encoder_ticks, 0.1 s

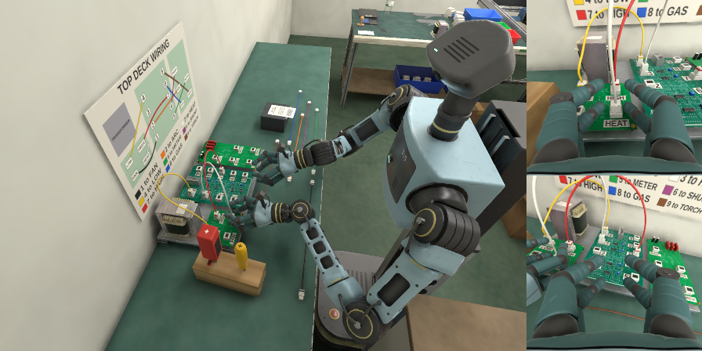R joints 27 17 -52 126 -17 -83 129, 514 -27 137, 91 11 -41, 19 -97 15, 26, tips 18 -21 131, 19 22 131, -19 21 131, -19 -21 131. L joints 21 31 -49 117 -28 -63 152, 569 115 83, 97 -1 -26, -2 -100 -4, 26, tips 19 21 131, 19 -21 132, -19 -21 131, -19 21 131. Torso joints 663. Base. Camera 379 620 822, 12 -67 -73, -98 -18 0
2351,2246,1456,3478,1857,1102,3519,26,18,-21,131,19,22,131,-19,21,131,-19,-21,131,2282,2396,1493,3378,1732,1334,3780,26,19,21,131,19,-21,132,-19,-21,131,-19,21,131,663,0,0,2048

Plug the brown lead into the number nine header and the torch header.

2371,2271,1489,3501,1973,1078,3440,26,18,-21,131,19,21,131,-19,21,131,-19,-20,131,2292,2410,1492,3424,1759,1296,3759,26,19,22,131,19,-21,131,-19,-22,131,-19,21,131,662,0,0,2048
